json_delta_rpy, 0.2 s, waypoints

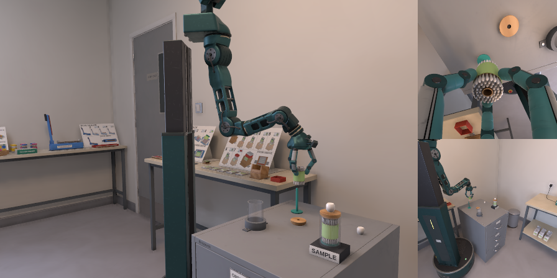R 435 -171 185, 0 -1 -100, -100 1 0, 40, tips 0 -28 152, 24 14 152, -26 15 152. Base. Camera 265 -1418 422, -16 98 -8, 99 16 -2

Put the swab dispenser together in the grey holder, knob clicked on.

{"arm": {"position": {"x": -2.0, "y": 29.8, "z": -2.1}, "rotation": {"roll": 0.7, "pitch": 0.0, "yaw": 3.5}, "grip": 0.18, "thumb": {"thumb_x": 0.0, "thumb_y": 10.7, "thumb_z": -3.6}, "index": {"index_x": -14.7, "index_y": -7.8, "index_z": -6.7}, "middle": {"middle_x": 13.9, "middle_y": -7.9, "middle_z": -5.8}}, "base": {"forward": -0.2, "left": 0.0, "turn_left": 0.0}}
